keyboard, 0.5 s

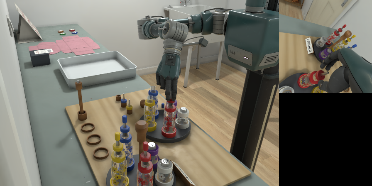R 115 420 786, 0 100 0, -25 1 -97, 29, tips 13 23 124, 25 65 126, 7 69 125, -10 43 56, -22 41 51. Base. Camera 621, 0 47 88, 100 0 0

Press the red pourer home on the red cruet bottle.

> r3 x2 thumb 2 5 0 index -1 -1 0 middle 0 -2 0 ring 0 -3 9 little 0 -2 7
